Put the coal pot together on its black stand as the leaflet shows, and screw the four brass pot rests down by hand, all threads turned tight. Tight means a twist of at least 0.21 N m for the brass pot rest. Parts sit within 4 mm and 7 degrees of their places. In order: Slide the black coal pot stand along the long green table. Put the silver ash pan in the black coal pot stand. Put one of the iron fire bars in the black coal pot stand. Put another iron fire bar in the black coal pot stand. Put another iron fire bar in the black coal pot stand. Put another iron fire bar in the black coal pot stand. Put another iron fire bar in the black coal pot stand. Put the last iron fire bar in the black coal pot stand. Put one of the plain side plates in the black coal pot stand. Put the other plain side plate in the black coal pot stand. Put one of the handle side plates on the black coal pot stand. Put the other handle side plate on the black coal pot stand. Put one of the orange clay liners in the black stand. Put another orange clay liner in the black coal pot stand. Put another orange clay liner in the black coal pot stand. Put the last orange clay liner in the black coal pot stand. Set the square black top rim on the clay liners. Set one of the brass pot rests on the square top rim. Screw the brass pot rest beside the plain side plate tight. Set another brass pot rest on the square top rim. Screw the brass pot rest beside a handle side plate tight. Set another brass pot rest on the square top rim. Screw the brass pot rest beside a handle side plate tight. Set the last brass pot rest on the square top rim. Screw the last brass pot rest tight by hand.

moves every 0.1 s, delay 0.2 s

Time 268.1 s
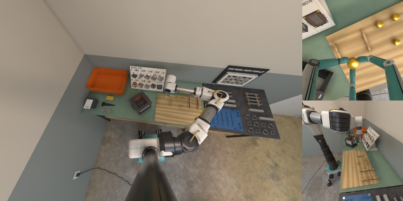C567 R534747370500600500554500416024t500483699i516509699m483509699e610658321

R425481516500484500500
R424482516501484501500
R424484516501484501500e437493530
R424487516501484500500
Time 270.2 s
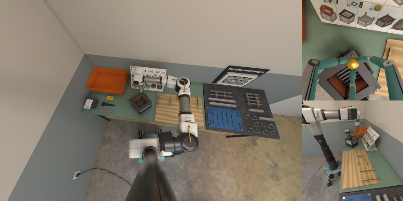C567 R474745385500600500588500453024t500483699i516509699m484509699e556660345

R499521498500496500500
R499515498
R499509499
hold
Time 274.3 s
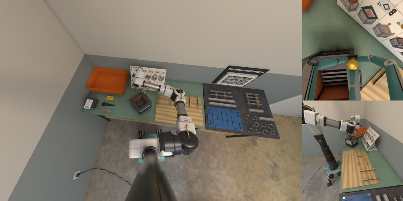C567 R474755385500600500600500502030t500479699i518510699m481510699e554687339

Rt500498500i501501500m499501500
R499499499500487500500t500499500i501501500m500501500
R499499499500463500500m500501500e502489504
R499498499500441500500i501501501m500501500
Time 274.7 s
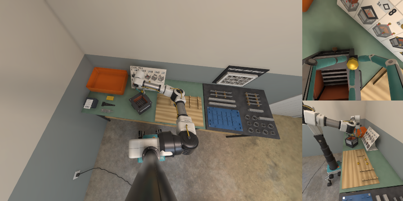C567 R474755385500600500600500505035t500476699i520512699m479511699e554687339

R499498499500428500500
R499498499501423500500e504484505
R500499499500421500500
R500499499500420500500
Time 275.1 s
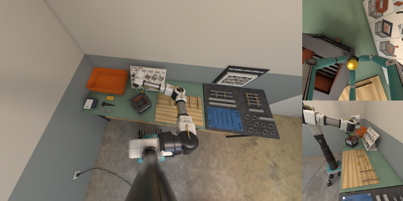C567 R474755385500600500572500569037t500475699i521513700m479512699e555682340

R499499499500420500500e501485504
R499499499500420500500
R499498499500420500500
R499499498500420500500
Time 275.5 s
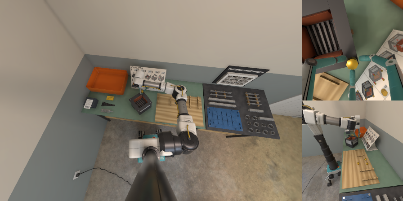C567 R474755385500600500491500600037t500475699i521513700m479512699e555677342

R499498499500420500500e501488503
R499499498500420500500
R499498499500421500500
R499498499500421500500e500489502
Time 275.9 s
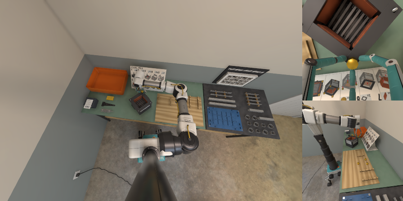C567 R474754385500600500416500555037t500475699i521513700m479512699e556673343

R499498499500420500500
R499498499500420500500
R499499499500420500500e498491502
R499499499500420500500
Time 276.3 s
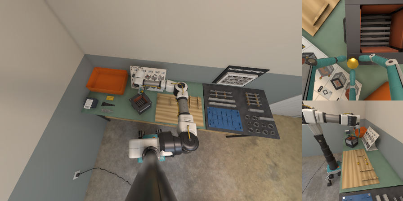C567 R474754385500600500405500469037t500475699i521513700m479512700e555670343

R499499499501420500500
R499498498501420500500e501493501
R500499498500421500500
R500499499500421500500e500492501
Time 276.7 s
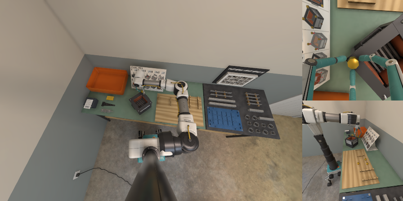C567 R474754385500600500465500406037t500475699i521513700m479512700e555668344

R499499499500420500500
R499498499500420500500t500505500i495497500m504498500
R499498499500420500500e498494501
R499499499500434500500t500505500i495497500m504498500
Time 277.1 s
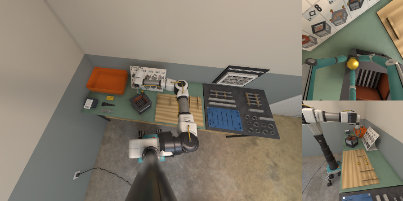C567 R474754385500600500551500414034t500477699i520512700m480512699e555665344

R499499499500457500500t500505500i499499500m504498500
Rt500501500i498498499m502499499
Rt500505498i491494497m509496497
Rt500508497i487492495m513495496
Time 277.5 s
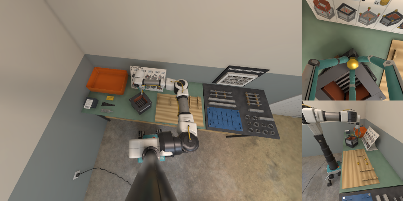C567 R474754385500600499590500456027t500481700i517511700m482510700e555664344

hold
R499498499501504500500
R499498499501525500500t500508498i488492496m513496496
R499498499500549500500e502502499
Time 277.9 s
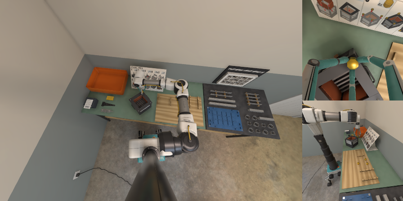C567 R474754385500600500590500457025t500482699i516510699m482509699e555664344

R499498499500567500500t500508497i487493495m513494495
R500498499500575500500t500509497i485493495
R500498499500578500500i484493495e499506500
R500498499500579500500t500510497i482492494m514492495
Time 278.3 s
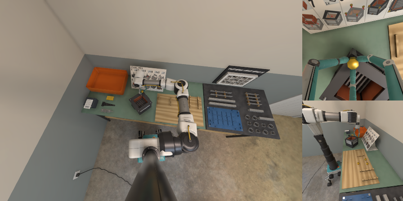C567 R474754385500600500548500412025t500482699i517509700m484510699e555665344

R499498499500579500500m515492495
R499498499500579500500e500506499
R499498499500579500500
R499498498500580500500i482493494
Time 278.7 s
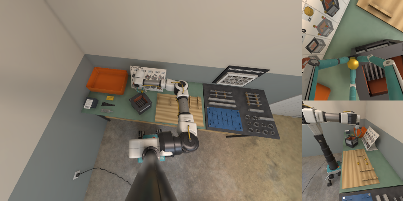C567 R474754385500600500463500407025t500482699i517509700m484510699e556668343

R499498498500580500500e500507499
R498498499500580500500
R498498499500579500500
R498498499500579500500
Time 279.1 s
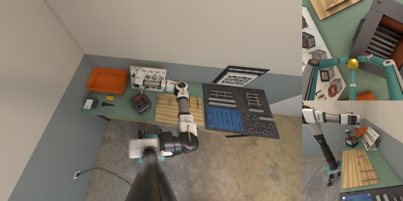C567 R474754385500600500404500471025t500482699i517509700m484510699e556670343

R498498499500579500500e497509499
R498498499500580500500i481494494
R498498499500580500500
R498498500500580500500e500510497
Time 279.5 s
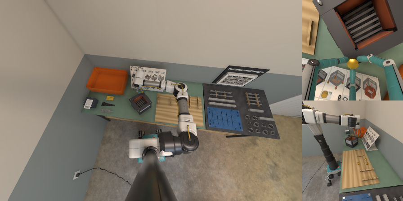C567 R474754385500600500417500556025t500482699i517509700m484509699e555673343

R498498500500579500500
R499498500500579500500
R499498500500579500500e497511498
R499498500500579500500
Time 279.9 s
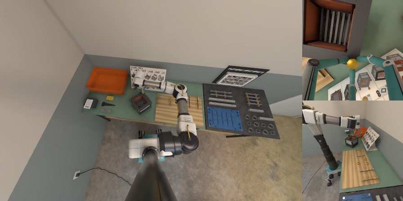C567 R474755385500600500492500600025t500482699i516509700m483509699e555677342

R499498500500580499500
R499498500500580499500e497513496
R499498500500580499500
R499498499501576500500t500508497i487495495m513495496
